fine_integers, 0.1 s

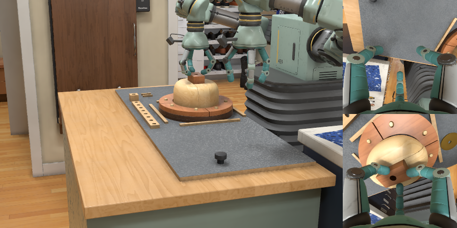R 452 -13 143, 2 3 -100, -86 -51 -3, 40, tips 0 -32 134, 21 12 132, -25 14 133. L 422 362 199, 0 0 -100, 68 -73 0, 82, tips 0 49 146, 42 -24 147, -43 -25 146. Base. Camera 975 1565 479, -26 -93 -28, -96 27 0
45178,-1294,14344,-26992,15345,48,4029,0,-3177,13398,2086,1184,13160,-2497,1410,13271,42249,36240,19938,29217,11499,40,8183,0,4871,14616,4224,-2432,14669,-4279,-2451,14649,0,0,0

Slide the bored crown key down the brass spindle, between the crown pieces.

45183,-1268,13623,-26973,15318,47,2525,0,-2176,12899,1976,1080,13146,-1477,226,12551,42252,36250,19931,29217,11499,42,8203,0,4956,14614,4153,-2456,14686,-4244,-2438,14647,-3,8,3
